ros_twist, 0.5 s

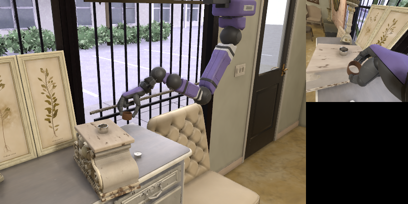R 662 -99 252, 40 19 -90, 68 -71 16, 38, tips 15 17 122, 24 70 123, 6 70 122, -8 28 64, -17 31 56. Base. Camera 1373 820 703, -65 -68 -32, -72 69 0

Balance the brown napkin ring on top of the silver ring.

twist: {linear: {x: 0.207, y: -0.019, z: 0.035}, angular: {x: 0.03, y: 0.13, z: 0.02}}
gripper: {position: 0.023}
thumb: {thumb_x: 0.000, thumb_y: 0.000, thumb_z: 0.000}
index: {index_x: 0.000, index_y: 0.000, index_z: 0.000}
middle: {middle_x: 0.000, middle_y: 0.000, middle_z: 0.000}
ring: {ring_x: 0.000, ring_y: 0.000, ring_z: 0.000}
little: {little_x: 0.000, little_y: 0.000, little_z: 0.000}
cmd_vel: {linear: {x: 0.000, y: 0.000}, angular: {z: 0.000}}
